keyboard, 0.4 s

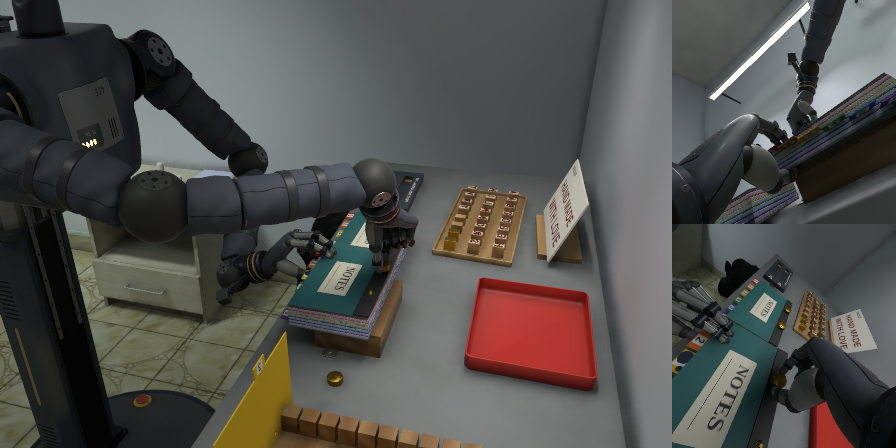R 76 542 925, 0 100 0, 40 0 92, 10, tips 16 29 124, 16 65 126, 7 44 66, -9 40 58, -21 40 53. L -27 585 992, 94 17 -30, -16 99 4, 34, tips 15 -21 124, 23 -71 125, 7 -71 125, -11 -43 55, -22 -42 51. Base. Camera 1433, -1 45 89, 100 2 0

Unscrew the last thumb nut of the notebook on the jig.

R> e11 z4 thumb 0 -5 1 index -1 5 1 L> x15 thumb 0 1 0 index 0 -1 0 middle 1 -1 1
